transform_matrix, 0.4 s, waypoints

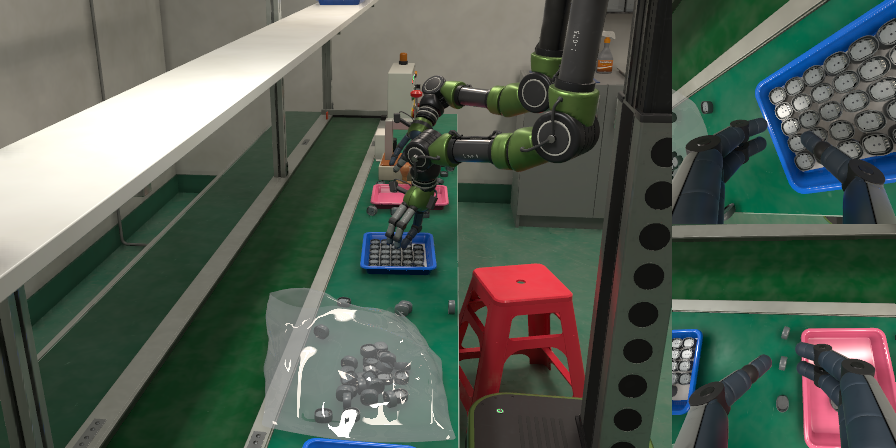R 468 -352 152, 52 8 -85, 14 -99 0, 26, tips 0 -22 145, 12 21 147, -12 21 147. L 428 28 74, 37 27 -89, -39 -82 -41, 36, tips 0 27 145, 12 -26 146, -12 -26 146. Base. Camera 304 1668 749, 16 -92 -36, -99 -16 -2
right matrix: 0.843 0.140 0.520 0.468 0.119 -0.990 0.075 -0.352 0.525 -0.002 -0.851 0.152; gripper: 0.026; thumb: 0.000 -0.022 0.145; index: 0.012 0.021 0.147; middle: -0.012 0.021 0.147
left matrix: 0.845 -0.387 0.370 0.428 -0.496 -0.825 0.271 0.028 0.200 -0.412 -0.889 0.074; gripper: 0.036; thumb: 0.000 0.027 0.145; index: 0.012 -0.026 0.146; middle: -0.012 -0.026 0.146
base: 0.000 0.000 0.000

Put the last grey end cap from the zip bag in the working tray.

right matrix: 0.843 0.140 0.519 0.469 0.119 -0.990 0.075 -0.353 0.524 -0.001 -0.851 0.152; index: 0.012 0.021 0.146; middle: -0.012 0.021 0.146
left matrix: 0.469 -0.705 0.533 0.471 -0.880 -0.322 0.349 0.164 -0.074 -0.633 -0.771 0.067
base: 0.000 0.000 0.001
